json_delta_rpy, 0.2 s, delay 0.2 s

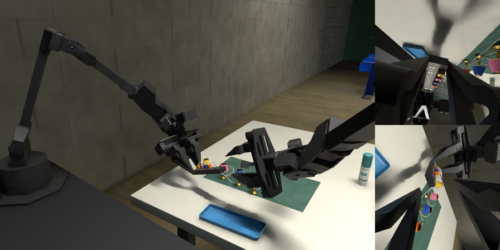R 357 -24 125, 15 91 -40, 5 39 92, 46. L 372 108 65, -11 -76 -64, 99 -15 1, 24. Camera -212 -357 459, 72 61 -33, 64 -77 0

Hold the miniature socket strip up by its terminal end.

{"right": {"position": {"x": 0.4, "y": 2.1, "z": -7.8}, "rotation": {"roll": -0.3, "pitch": 0.8, "yaw": 0.1}}, "left": {"position": {"x": -0.3, "y": -0.2, "z": 0.2}, "grip": 0.21}}
